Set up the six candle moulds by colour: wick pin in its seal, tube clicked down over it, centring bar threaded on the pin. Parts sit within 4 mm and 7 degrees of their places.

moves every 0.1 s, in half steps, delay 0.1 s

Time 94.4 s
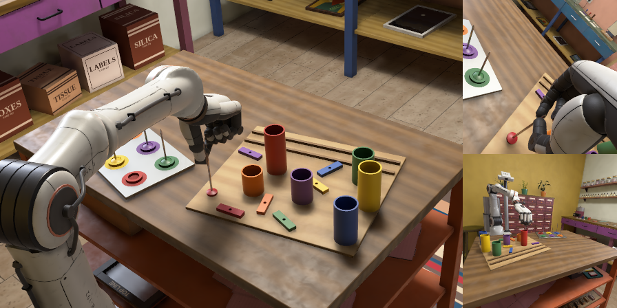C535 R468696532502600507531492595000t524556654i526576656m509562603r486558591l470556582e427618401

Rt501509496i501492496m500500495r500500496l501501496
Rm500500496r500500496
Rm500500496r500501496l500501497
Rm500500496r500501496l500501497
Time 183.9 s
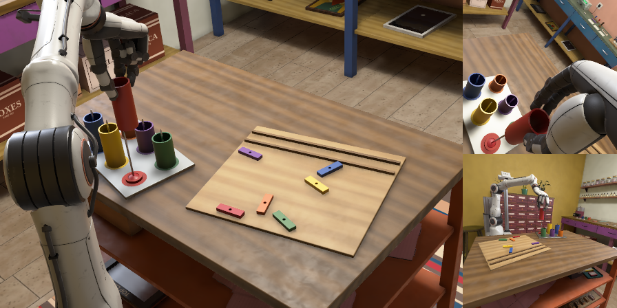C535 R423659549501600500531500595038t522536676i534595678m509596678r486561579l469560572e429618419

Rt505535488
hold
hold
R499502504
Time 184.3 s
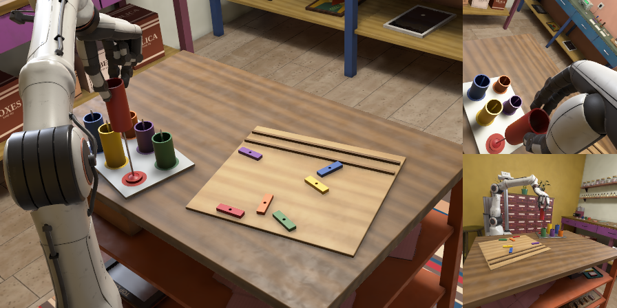C535 R420659549500600500531500595038t523536676i534595678m509596678r486561579l469560572e429618419

R499508504
R498520502
R498542502
R498564502502500500500
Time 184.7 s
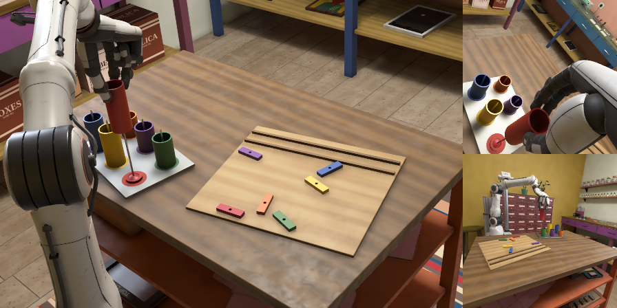C535 R420661549500600500531500595038t523536676i534595678m509596678r486561579l469560572e429618419

R498580502
R498586502
R498586502
R498582502
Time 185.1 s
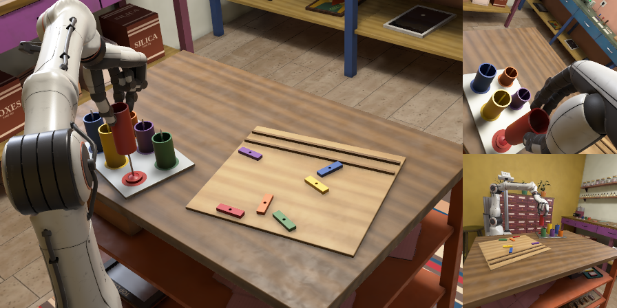C535 R420679549500600501531499595038t523536676i534595678m509596678r486561579l469560572e429617416

R500568502
R500548502
R500528502
hold
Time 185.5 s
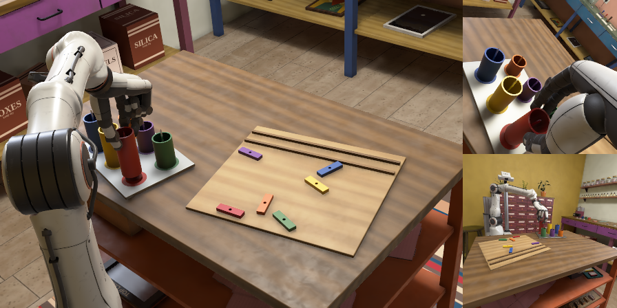C535 R420691549500600501531499595038t523536676i534595678m509596678r486561579l469560572e429617416

hold
hold
R501508504
R501512504
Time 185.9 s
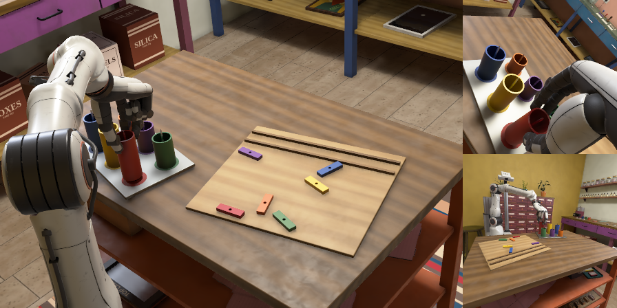C535 R420692549500600501531499595038t523536676i534595678m509596678r486561579l469560572e429617416

R501514504
R501514504
R501518504
R498522502
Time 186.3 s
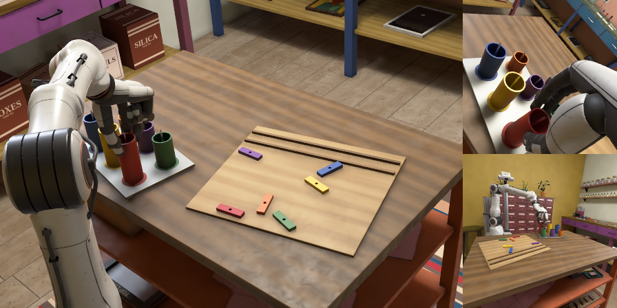C535 R420695549500600501531499595038t523536676i534595678m509596678r486561579l469560572e429618417

R498528502
R500534502498500498500
R500542502t502535490
R500546500
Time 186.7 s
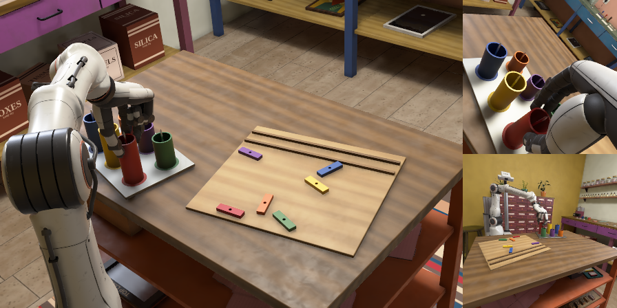C535 R420696550500600502531498595038t523536676i534595678m509595677r486561579l469560572e429617417

R500546500
hold
hold
R500538500
R500530500
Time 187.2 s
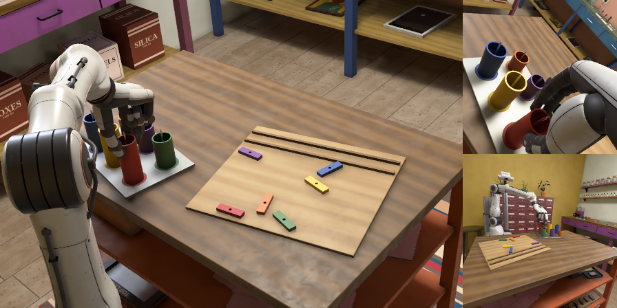C535 R420696550500600502531498595038t522535676i534594677m509594677r486561579l469560572e429618418

R500520500
R500510500
R500504500
R500498502
